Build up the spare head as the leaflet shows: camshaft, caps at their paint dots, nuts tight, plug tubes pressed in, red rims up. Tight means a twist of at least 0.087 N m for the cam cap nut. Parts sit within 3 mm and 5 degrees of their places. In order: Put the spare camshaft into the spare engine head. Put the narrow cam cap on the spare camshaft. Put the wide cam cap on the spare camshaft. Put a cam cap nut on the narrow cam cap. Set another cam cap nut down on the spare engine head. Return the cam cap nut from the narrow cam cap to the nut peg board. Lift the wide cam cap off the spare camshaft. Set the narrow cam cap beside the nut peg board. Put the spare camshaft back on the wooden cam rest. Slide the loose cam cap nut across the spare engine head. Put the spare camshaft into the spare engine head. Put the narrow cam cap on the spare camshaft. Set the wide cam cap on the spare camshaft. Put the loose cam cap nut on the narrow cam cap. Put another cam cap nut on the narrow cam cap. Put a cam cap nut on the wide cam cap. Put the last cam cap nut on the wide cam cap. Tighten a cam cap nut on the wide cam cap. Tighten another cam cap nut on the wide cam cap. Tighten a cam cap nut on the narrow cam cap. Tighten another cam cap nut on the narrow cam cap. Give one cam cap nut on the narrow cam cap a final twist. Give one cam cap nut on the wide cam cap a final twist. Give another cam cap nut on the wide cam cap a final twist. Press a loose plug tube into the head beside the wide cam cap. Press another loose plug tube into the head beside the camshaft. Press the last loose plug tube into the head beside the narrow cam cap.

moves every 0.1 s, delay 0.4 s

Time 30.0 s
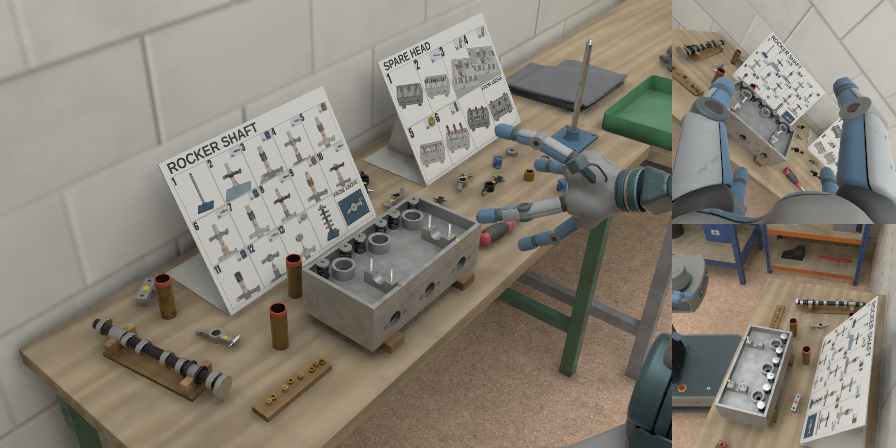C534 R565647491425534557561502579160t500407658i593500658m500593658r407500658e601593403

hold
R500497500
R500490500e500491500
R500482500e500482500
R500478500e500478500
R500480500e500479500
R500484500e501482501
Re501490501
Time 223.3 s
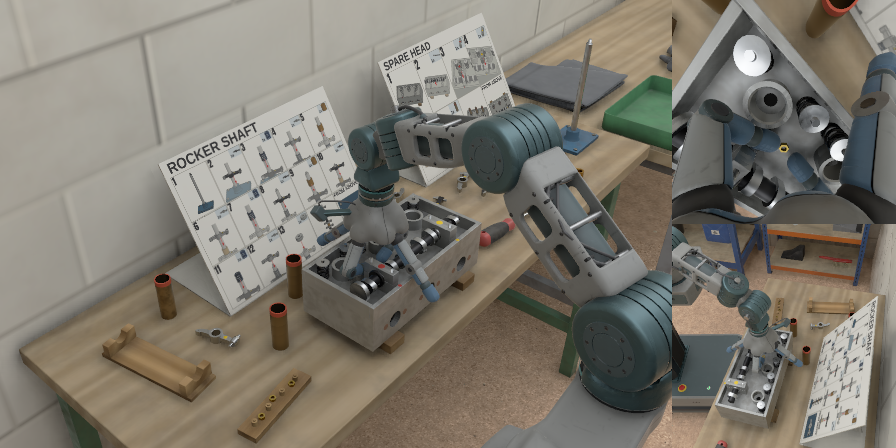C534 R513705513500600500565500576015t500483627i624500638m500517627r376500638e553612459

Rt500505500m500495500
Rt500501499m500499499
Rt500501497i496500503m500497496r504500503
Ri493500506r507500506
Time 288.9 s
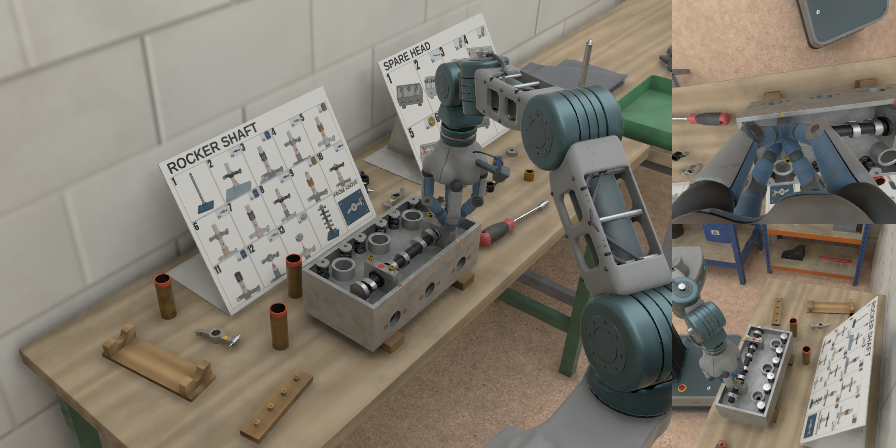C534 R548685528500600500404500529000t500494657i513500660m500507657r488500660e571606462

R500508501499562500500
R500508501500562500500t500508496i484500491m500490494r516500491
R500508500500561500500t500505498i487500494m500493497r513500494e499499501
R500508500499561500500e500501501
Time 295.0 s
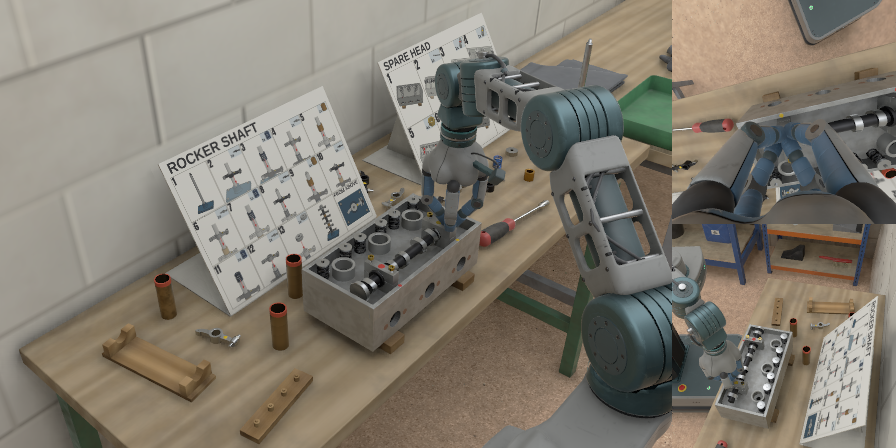C534 R548686528500600500408500539000t500494657i512500659m500506656r488500660e571606462

R500508501500562500500
R500508501499562500500
R500508501499562500500t500506497i486500493r514500493
R500508501499562500500m500492496e500501501
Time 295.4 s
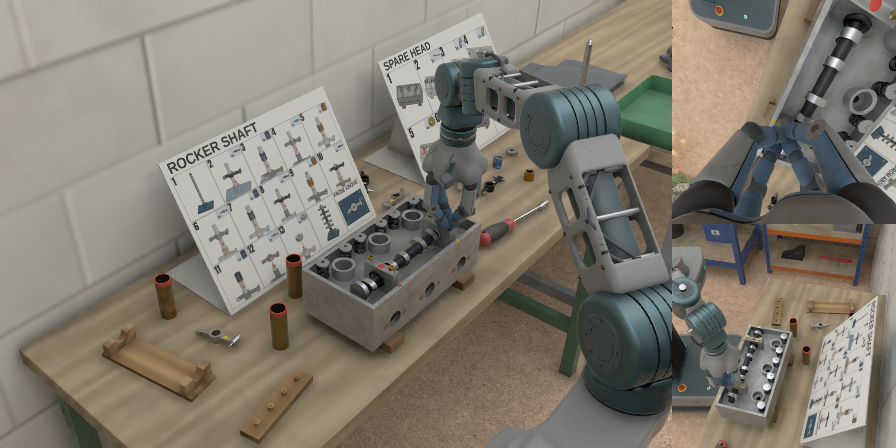C534 R547686528500600500484500599000t500494657i513500660m500506657r487500660e570605462

R501508501500562500500t500507496i484500492m500491495r516500491e500502502
R501508501500562500500t500508496i483500491m500489494r517500491e499499501
R501508500499562500500i482500490m500488494r519500490e499498501
R501508500499562500500t500509495i481500489m500487493r520500489e498499502
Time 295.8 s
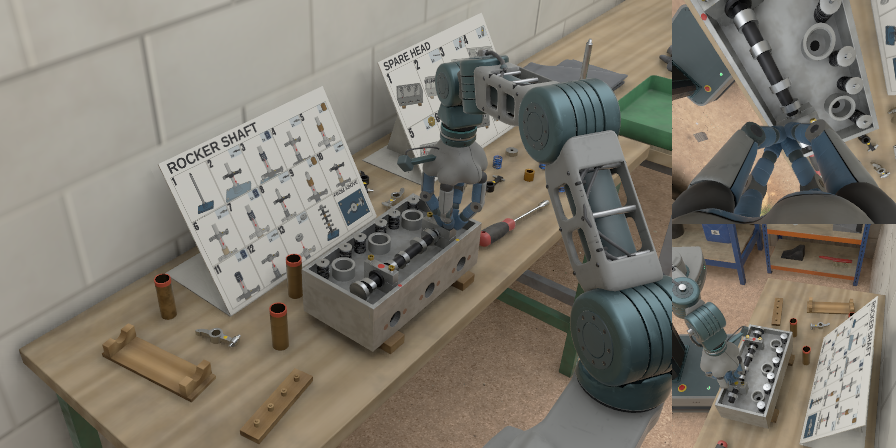C534 R547686528500600500559500581000t500494657i513500660m500507657r487500660e570604462

R501508500499562500500t500510495i480500489m500486492r521500488e498499502
R500508500499563500500e497498502
R500508500499562500500e497498501
R501508500499558500500t500509495i481500489m500487493r520500489e497498502
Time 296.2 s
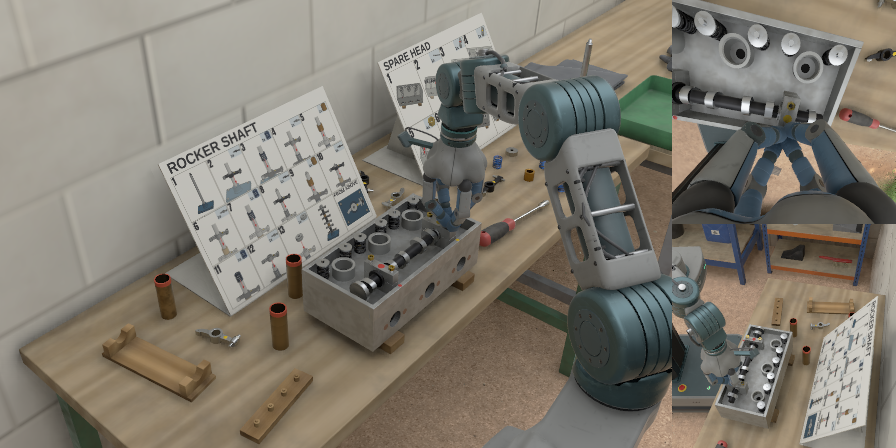C534 R547686528499600501600501494000t500494657i513500660m500506657r487500660e569602462

R500508500499537499500t500508495i482500490m500488493r518500490e497500501
R500508500499515499500i481500490
Rt500509495i480500489m500486492r520500489
Rt500510495
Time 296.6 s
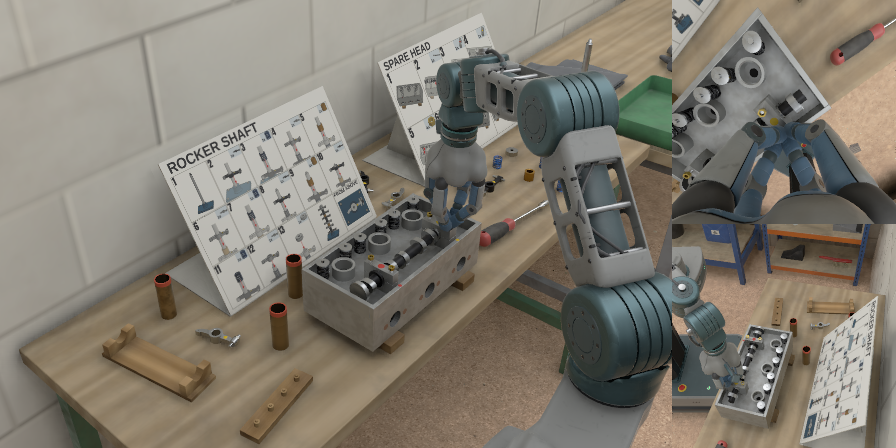C534 R547686528499600501559501419000t500494657i513500660m500507657r488500659e569601462

R500506500
R500497500t500509495
R500489500500496500500
R499488501500475500500m500487492r520500489
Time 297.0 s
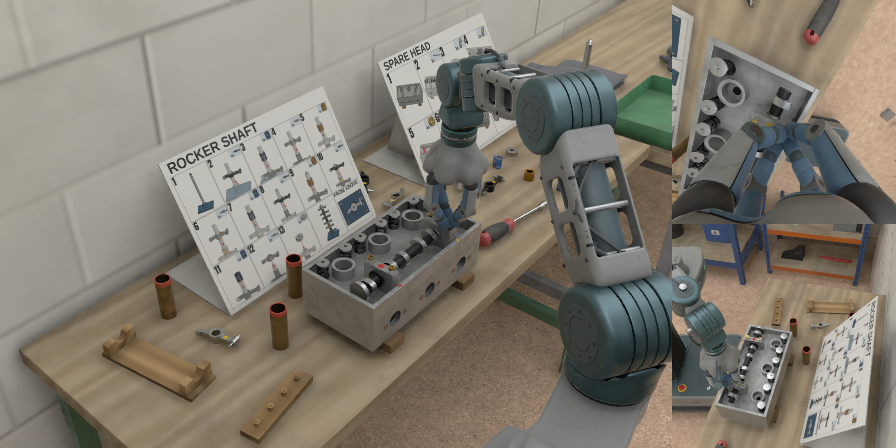C534 R548686528500600501548501412000t500494657i512500660m500506657r488500659e568601462

R498493501500453500500t500510494i479500488m500486491r521500488
R496499503500442500500e500505503
R496500503500440500500e501507503
R497500502500439500500e501507503
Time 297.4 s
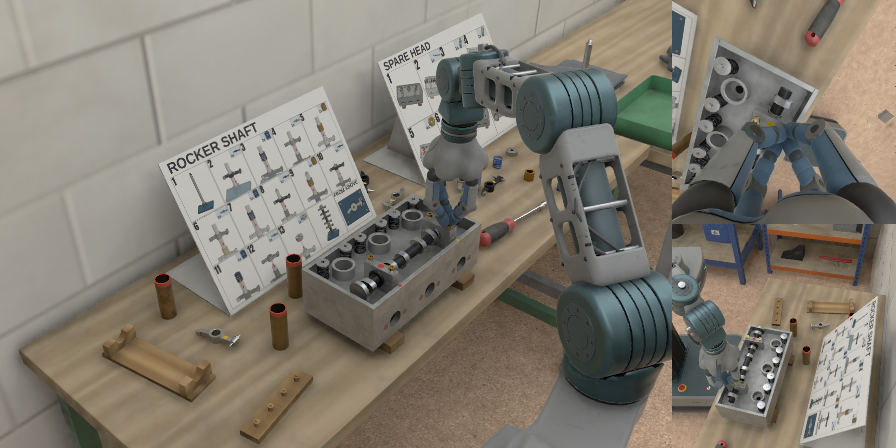C534 R548682528500600500561501421000t500494657i512500660m500507657r488500660e568600461

R497500503500439500500
R497501503500440500500
R497501502500440500500
R498500502500439500500e500507502
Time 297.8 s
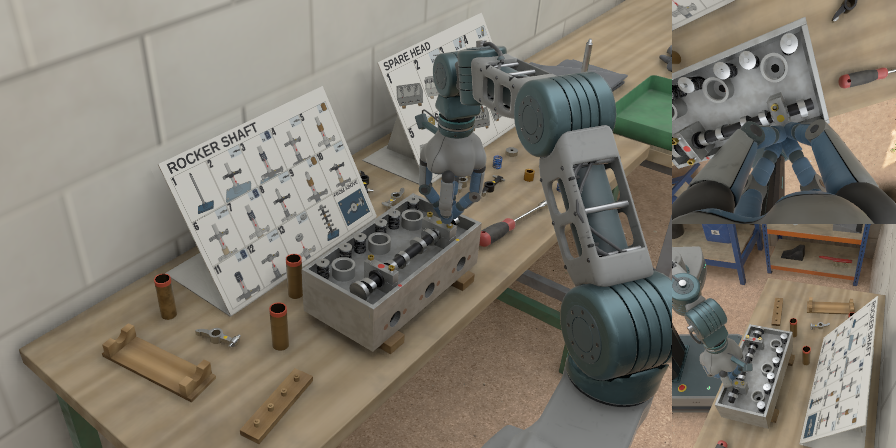C534 R546682530499600500600501496000t500493657i512500660m500507657r488500660e568602462

R497500503500439500500
R497500503500439500500
R496500503500439500500
R497500502500440500500e499506503
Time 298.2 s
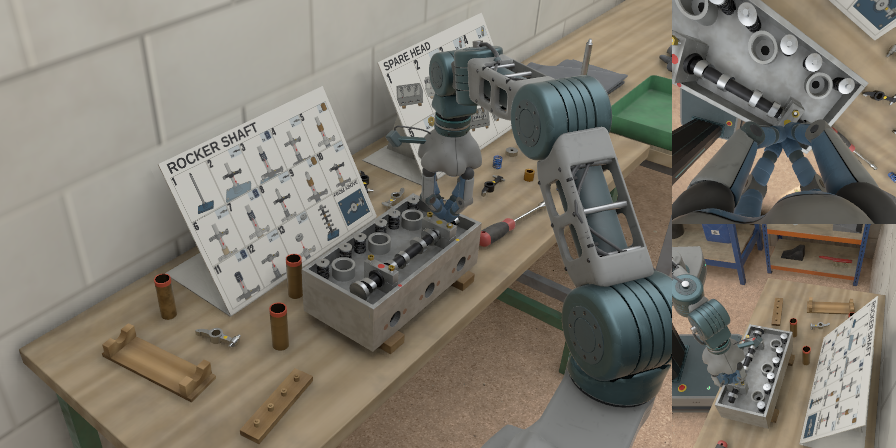C534 R545682531500600500566500575000t500493657i512500660m500507657r488500660e568604464

R497501502500440500500
R497500502500439500500
R497500503500439500500e499507503
R497500503500440500500
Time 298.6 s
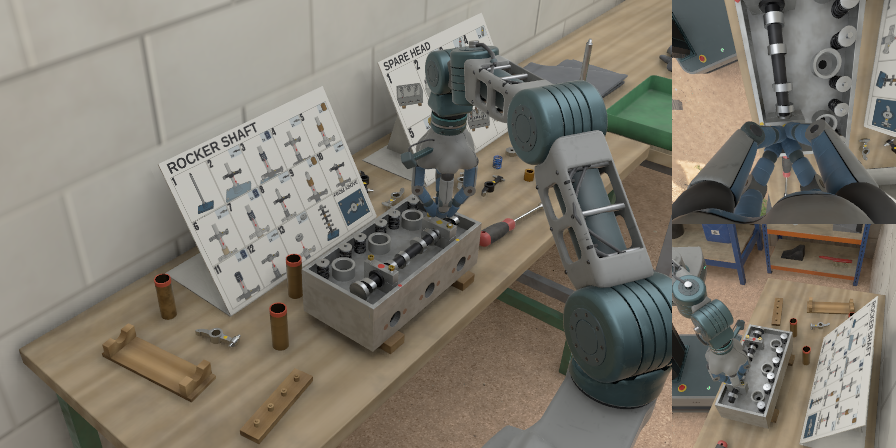C534 R543682532500600500482500598000t500493657i512500660m500507657r488500660e567607465

R498500503500440500500
R496500502500439500500
R496500502500439500500
R497500502501440500500e499506501
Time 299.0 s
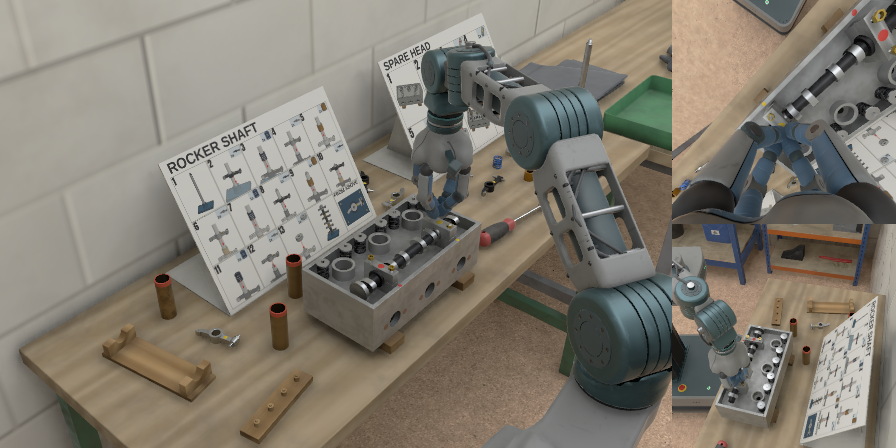C534 R542682533500600500412500547000t500493657i512500660m500507657r488500660e567609466

R497500503501440500500
R498500503501439500500
R497500503500439500500
R497500502500439500500
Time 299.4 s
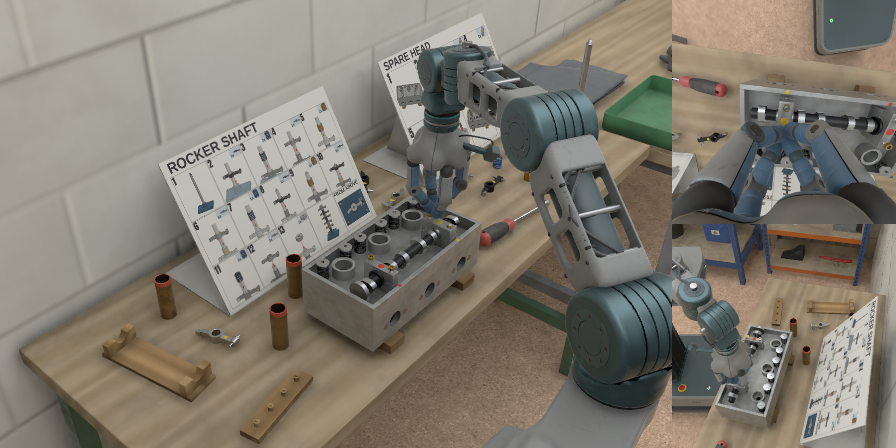C534 R541682534500600500413500451000t500493657i512500660m500507657r488500660e566610467

R497502502501444500500e499505502
R498509501501465500500
R500515500500491500500
R500511501500522500500
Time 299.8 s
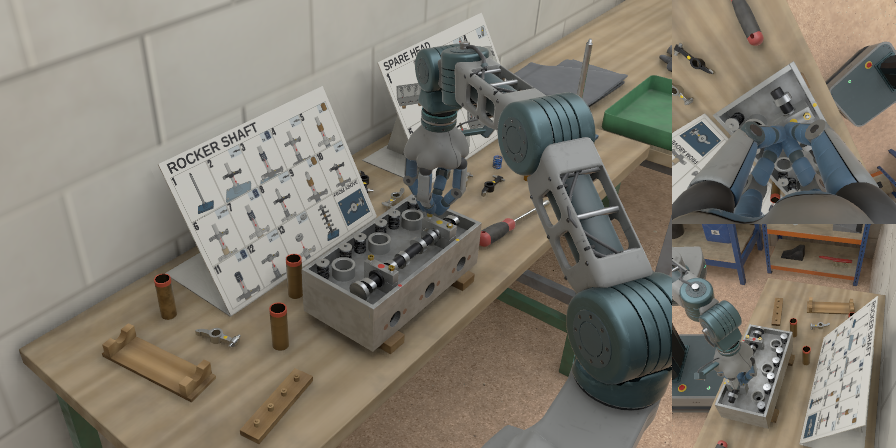C534 R539682535500600500484500401000t500493657i512500660m500507657r488500660e565611468

R500508500500547500500t500507496i484500491m500489494r516500491
R500508500499560500500t500505498i487500493m500492496r512500493e499501501
R500508500499562500500e498503503
R500508500499562500500e498503503
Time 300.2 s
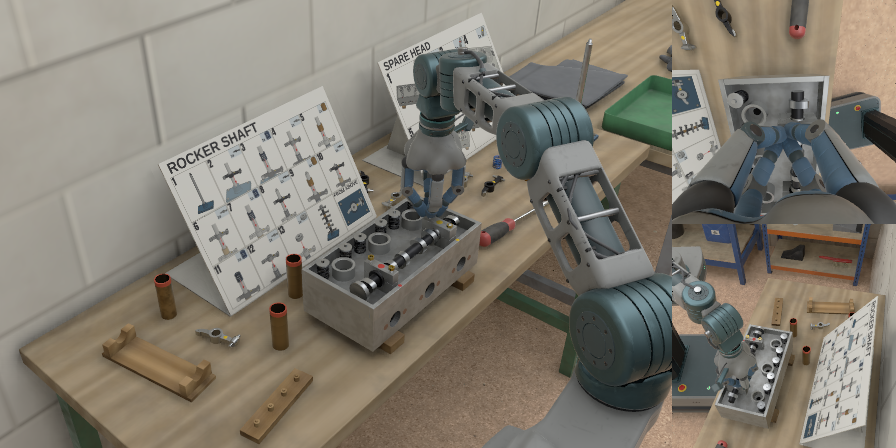C534 R539684535500600501482501402000t500494657i512500659m500507657r488500659e565613468

R500508500499562500500t500506498i485500493m500490496r515500493e499503502
R501508500499562500500i486500493m500491496r514500493
R500508500499562500500t500505498i487500494
R500509500499562500500t500506497i486500492m500490495
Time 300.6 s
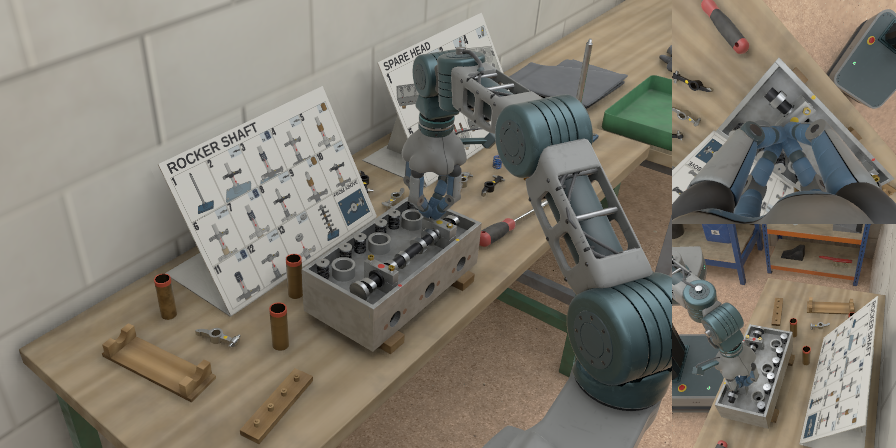C534 R539684536500600501412501452000t500494657i513500660m500508657r487500660e564612468

R500509499499562501500i484500492m500489494r516500492
R500508499499562501500t500507497e502502502
R500508500499562501500t500505497i487500493m500491495r513500493
R499508500499561500500i486500493r514500493
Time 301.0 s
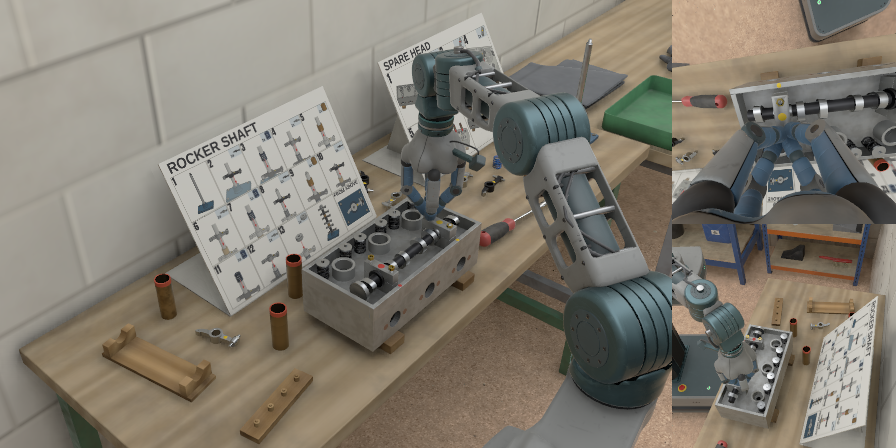C534 R539684536501600501404501529000t500494657i513500660m500508658r487500660e563611468

R499508500499561500500t500505498i487500493m500491496r513500493
R499508500499562501500e501498501
R499508500499562501500e502500501
R500508500499562500500i486500493m500490495r514500493e500500501
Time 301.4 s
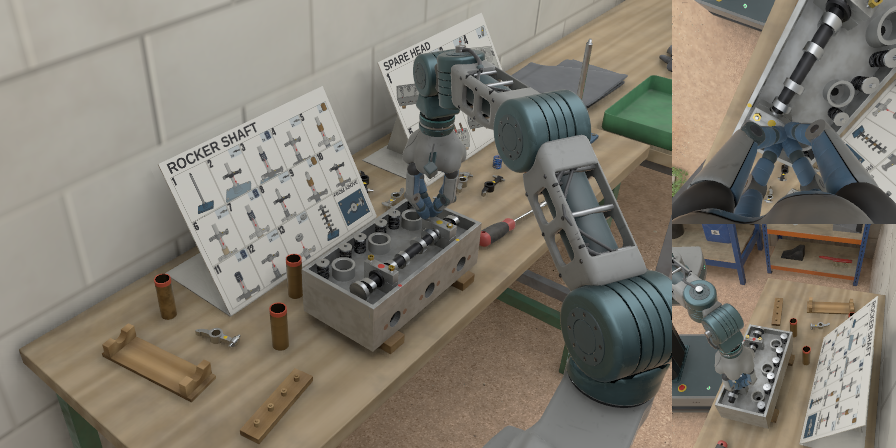C534 R539684536500600500473500596000t500494657i513500660m500508657r487500660e563610468

R499508500500562500500t500507497i484500492m500489494r516500492e498498501
R499508500500562500500t500507496i483500491m500488493r517500491e498497500
R500508501500561500500t500508496i482500490m500487492r518500490e498498501
R500508501499561500500t500509495i481500489m500485491r519500489e498498502
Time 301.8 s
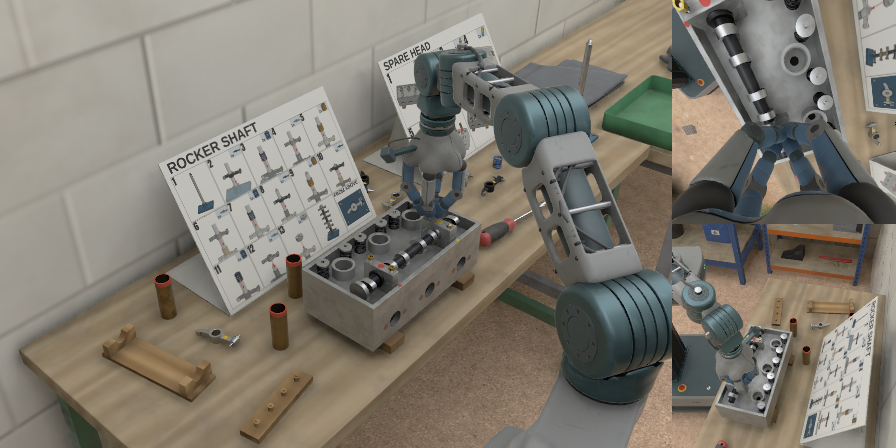C534 R539684535500600500559501581000t500494657i513500660m500508658r487500660e563609469

R500508501500562500500i480500489m500484491r520500489e498498501
R500508500500562500500t500510495i479500488r521500488
R500508500500562500500
R500508501499562500500
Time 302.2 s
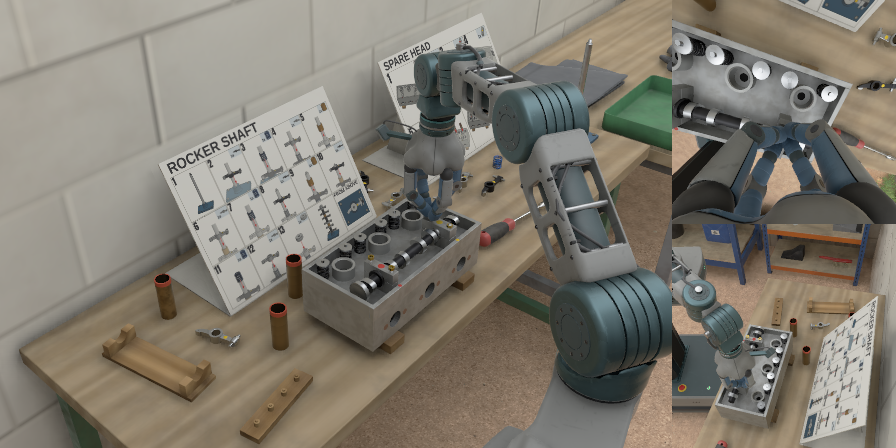C534 R539685535499600500600501505000t500494657i512500659m500508657r488500660e563607468

R500508501499558500500
R500508500499537500500i480500489
R500508500499515499500t500508496i483500491m500487493r518500491
Rt500507497i484500492m500489494r516500492e500506502
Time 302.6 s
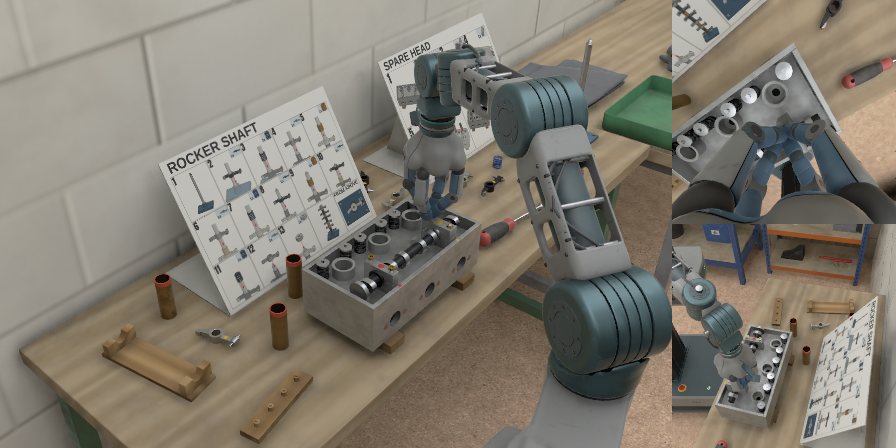C534 R539685535499600501574501432000t500494657i512500659m500508657r488500660e561605468

Rt500505498i486500493m500490495r514500493
Ri487500493m500491496
R501506500t500506497i485500492m500489495r515500492
R501500500i484500491m500488493r516500491
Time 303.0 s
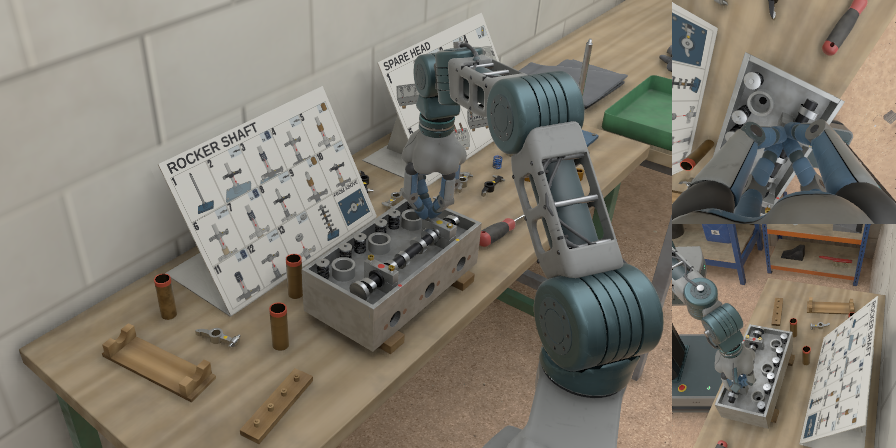C534 R539685535500600501548501412000t500494657i513500660m500508657r488500660e561604468

R501493500499496500500t500508496i483500491m500487493r518500491
R500492501500476500500t500509495i481500490m500486492r519500490
R500495500500453500500t500510495i480500489m500485492r520500489
R500500500500442500500t500510494i479500488m500484491r521500488
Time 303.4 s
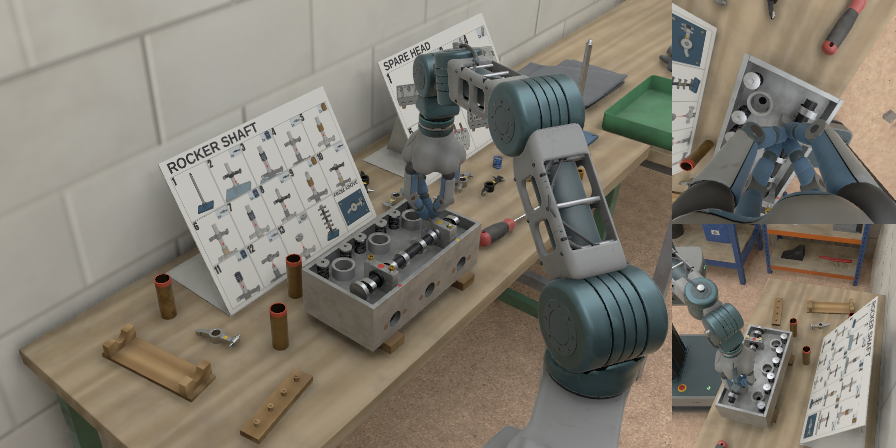C534 R539684535500600501548500412000t500494657i513500660m500508658r487500660e561605468

R500501500500440500500e504505500
R500500500500439500500
R500500499500439500500
R499500500500439500500e503505501
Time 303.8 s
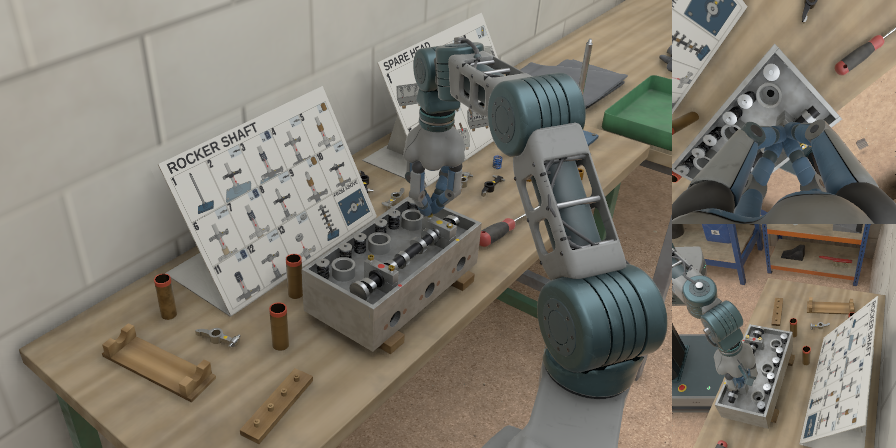C534 R539682536500600500593500462000t500494657i512500660m500508658r488500660e561605468

R500500500500439500500
R501500500500440500500
R500501500499440500500e502506501
R499500500499439500500
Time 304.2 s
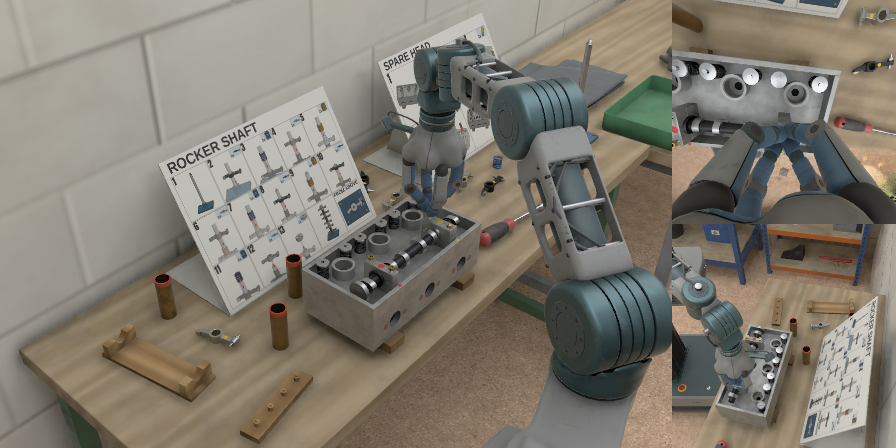C534 R539682536500600500587500550000t500494657i512500660m500508658r488500660e563607468

R500500500500439500500
R500500500500440500500e501505500
R500500500500440500500
R500500500500439500500
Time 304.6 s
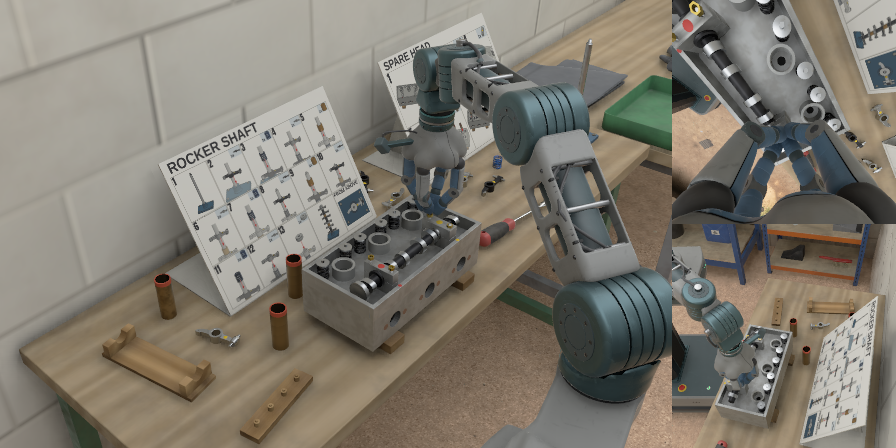C534 R539682535500600499526501596000t500494657i512500660m500508658r488500660e563609468

R500500500500439500500
R499500499500439500500e501505499
R500500500500439500500
R500500500500440500500
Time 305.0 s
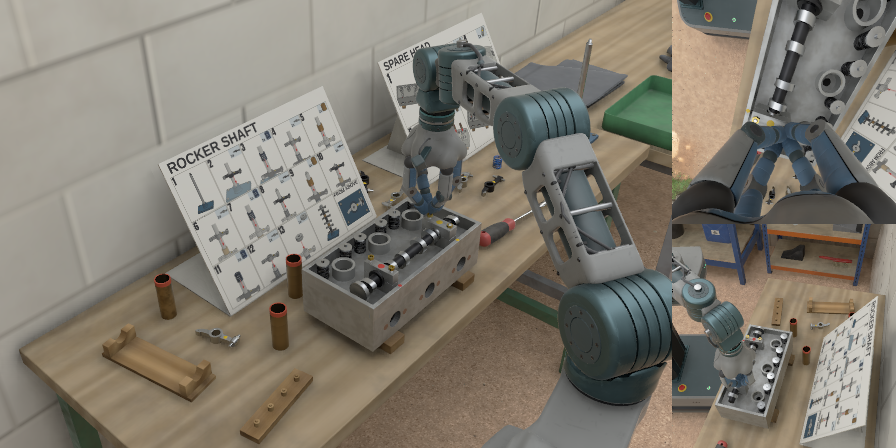C534 R539682536500600500432500574000t500494657i512500660m500508658r488500660e564610468

R500500500500440500500
R500500500501439500500
R500500500501439500500e501503499
R500500500500440500500
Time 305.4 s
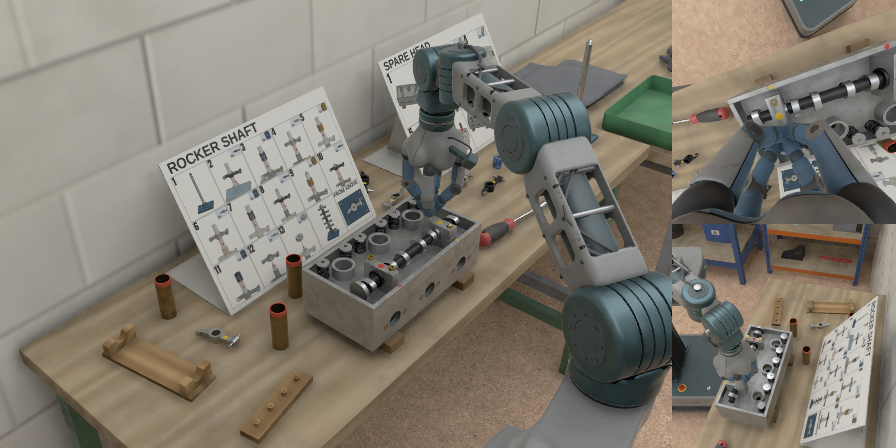C534 R539682536500600500400500504000t500494657i512500660m500508658r488500660e564611468

R500500500500440499500
R500500500501439500500
R499501499500443500500e501502499
R501508499500464500500
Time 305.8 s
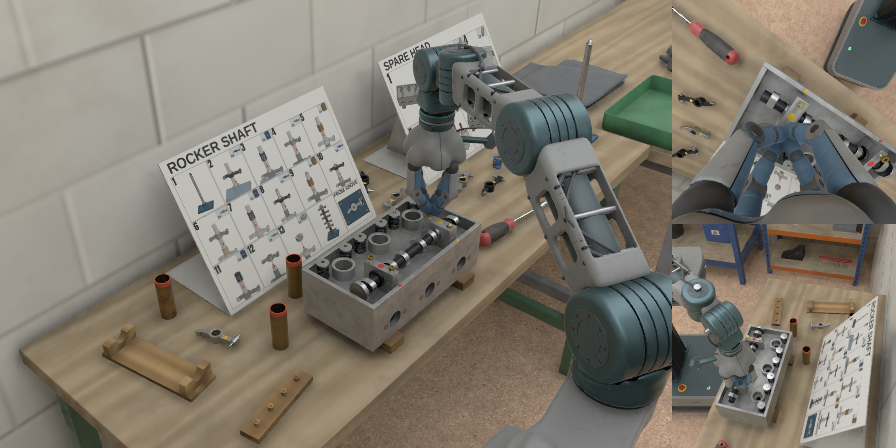C534 R539682536500600500434500425000t500494657i512500660m500508658r488500660e565612468

R500515500500491500500
R499512500500523500500
R499508500500548500500t500507497i485500492m500489494r516500492e499503501
R500508500499559500500t500505498i488500494m500492496r512500494e500503501
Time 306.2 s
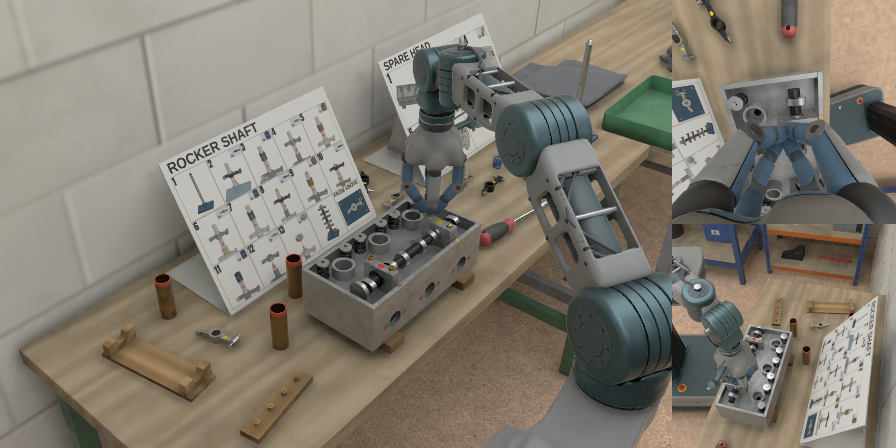C534 R539684535500600500504500400000t500494657i512500660m500508658r488500660e565613468

R500508500499561500500e499502501
R500508500499562500500e498500502
R500508500499562500500r513500493e498499502
R500508500499562500500e499501502
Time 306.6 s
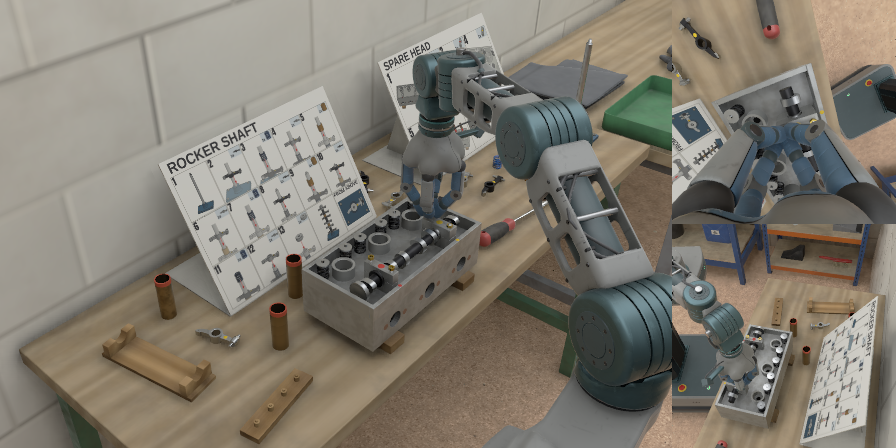C534 R539685535500600501442501419000t500494657i511500659m500508658r488500660e565613468

R500508500499562500500e499501502
R500508500499562500500e499501502
R500508500499562500500e499501502
R500508500499562500500
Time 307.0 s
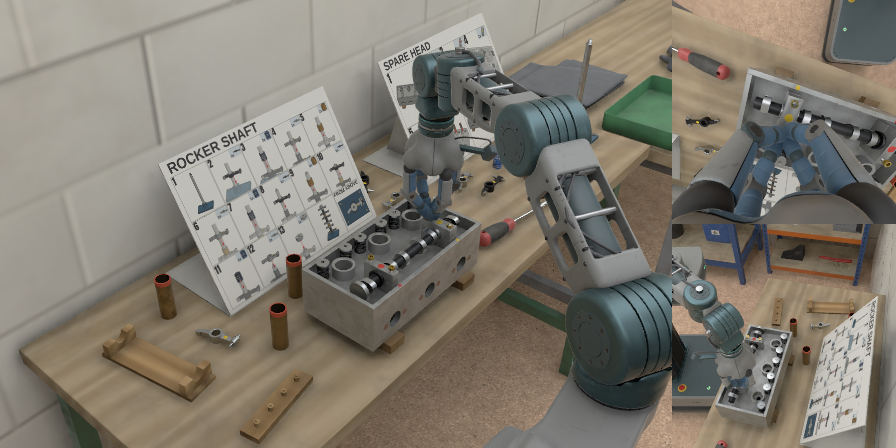C534 R539685536500600501400501495000t500494657i512500660m500508658r488500660e564612468

R500508500499562501500
R500508500499562501500
R500508500499562500500e500500501
R499508500499562500500e500501501
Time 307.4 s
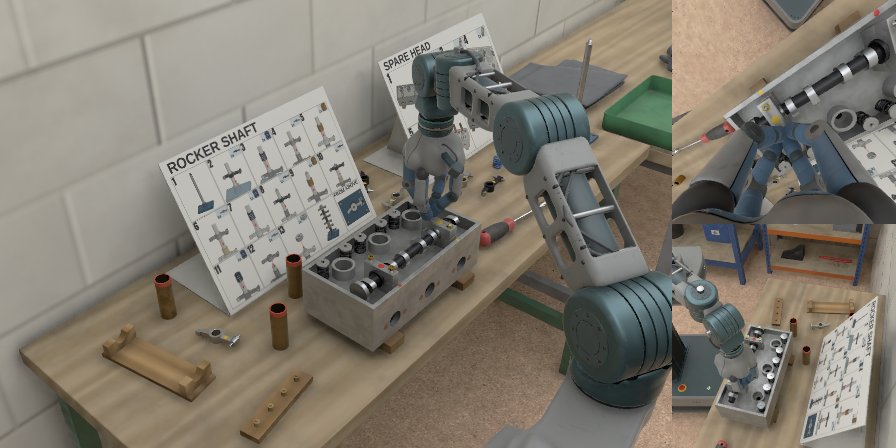C534 R539685536501600500434500575000t500494657i512500660m500508658r488500660e563611468

R500508500500562500500e500499500
R500508500500561500500
R500508500499561500500
R500508500499562500500
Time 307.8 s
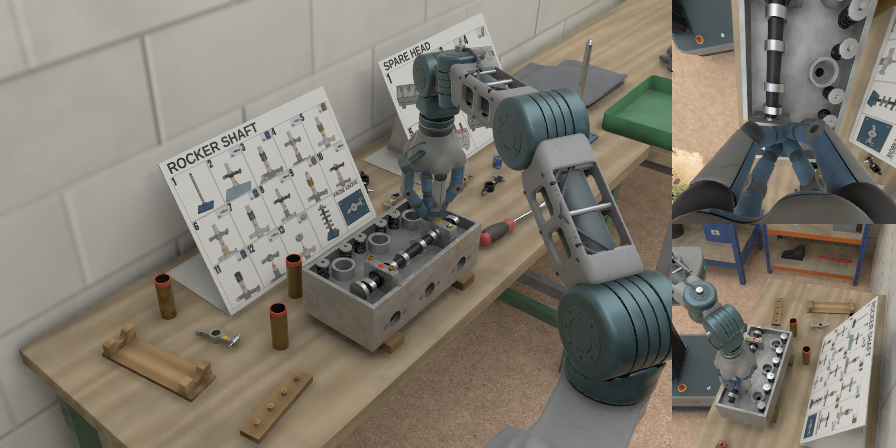C534 R539685535500600500507500600000t500494657i512500660m500508658r488500660e563610469

R500508500500562500500e499498500
R500508500500562500500e500499499
R500508500500562500500e498499501
R500508501499562500500e497498501
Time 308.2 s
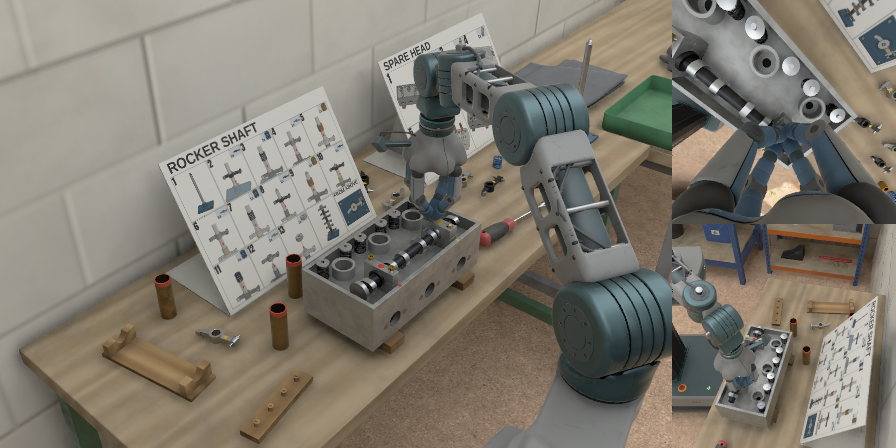C534 R539685535500600500588500547000t500494657i512500660m500508658r488500660e563608469

R500508501499562500500e497498501
R500508500499562500500e497498501
R500508500500558500500e497498501
R500508500500537499500
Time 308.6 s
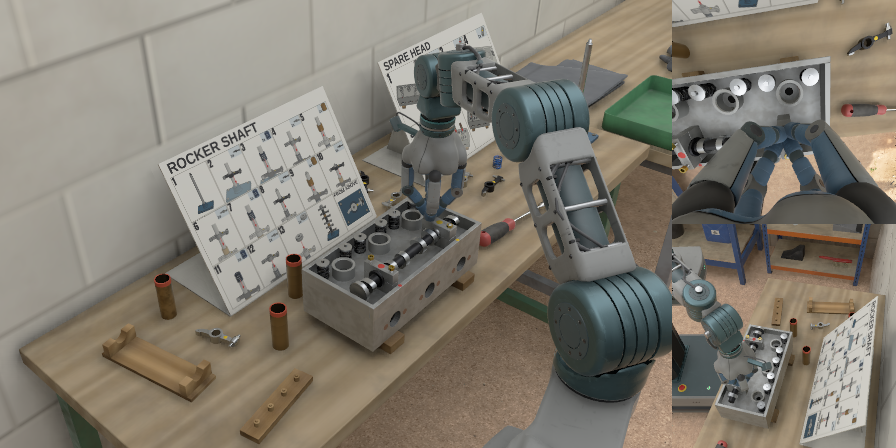C534 R539685535499600501592501461000t500494657i512500660m500508658r489500659e562606468

R500508500499514499500
hold
R500508501499501500500
hold
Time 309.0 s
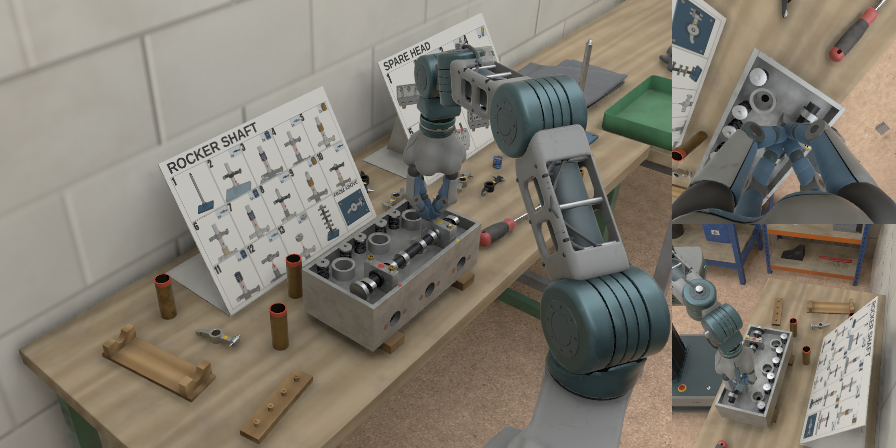C534 R539685535500600502549502413000t500494657i512500660m500508658r488500659e561605468

hold
R500499500
R500493500499497500500
R500492501500476500500t500506497i487500493m500491495
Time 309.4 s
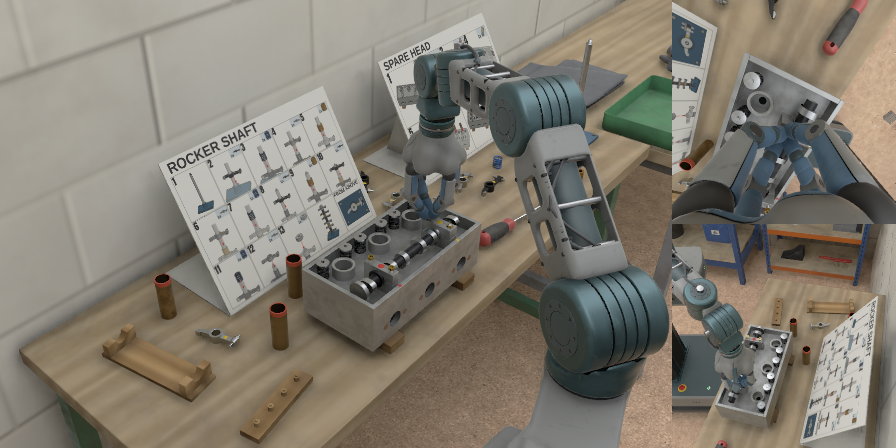C534 R539685535499600501548501412000t500494657i512500660m500508658r488500659e561605468

R500495500500453500500t500507496i485500492m500489494r515500492
R500499500500442500500t500508496i484500492r516500492
R500501500500439500500t500509496i483500491m500487493r517500491e504506501
R500500500500439500500t500509495i482500490m500486492r519500490
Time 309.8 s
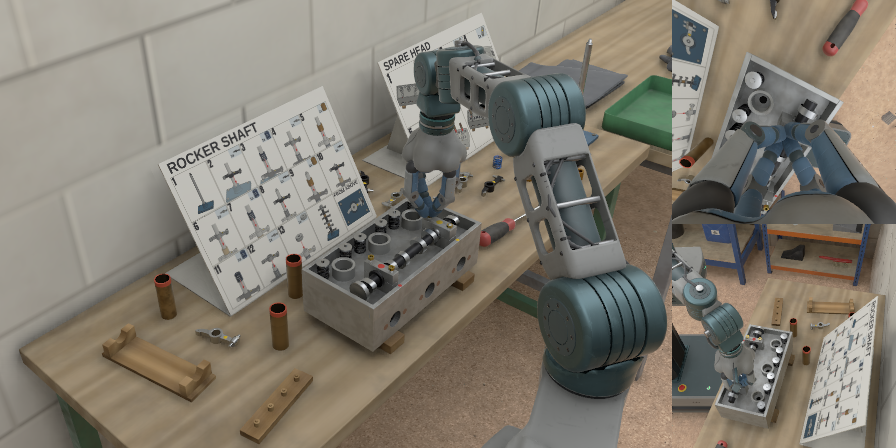C534 R539682536499600501568501427000t500493657i513500660m500508658r488500660e561605468

R501500499500439500500t500510495i480500489m500484491r520500489
R499500500500439500500t500511494i479500488m500484490r521500488
R499500500500440500500e502506501
R500500500500440500500
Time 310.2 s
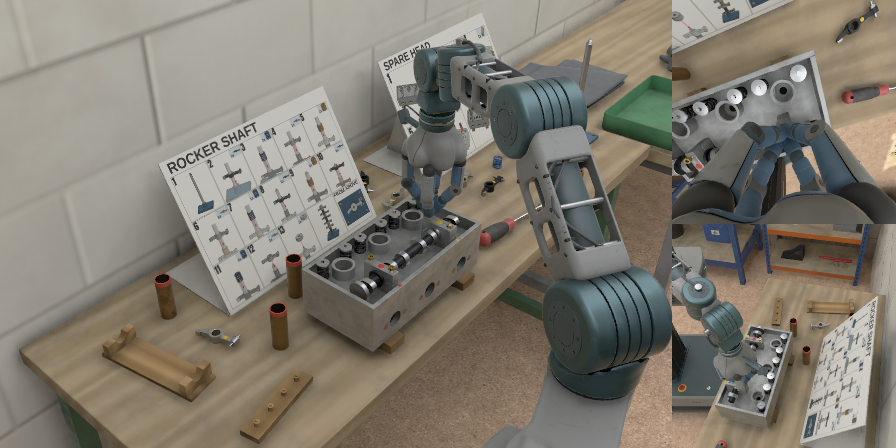C534 R539682535499600500600501507000t500493657i512500660m500508658r488500660e562606468

R501501500500439500500
R500500500500439500500i480500488e502505500
R499500500500439500500
R500500500500440500500
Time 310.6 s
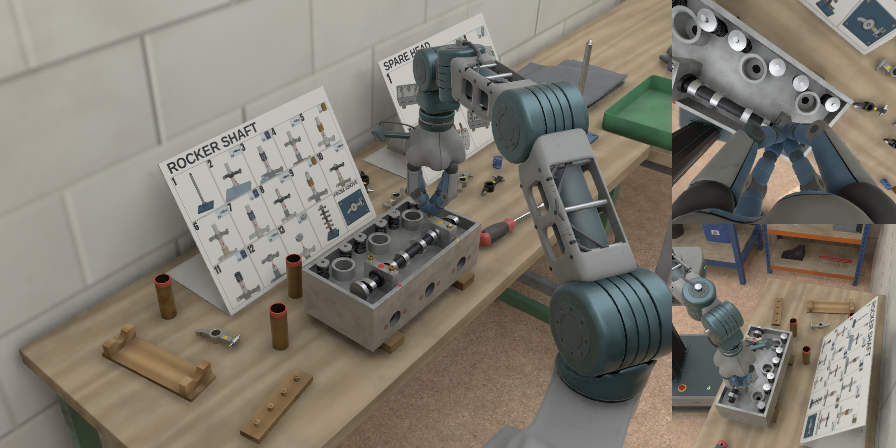C534 R539683535500600500566500575000t500493657i512500660m500508658r488500660e563608468

R500500500500440500500e501505501
R500500500500439500500
R501500500500439500500
R499500500500440500500
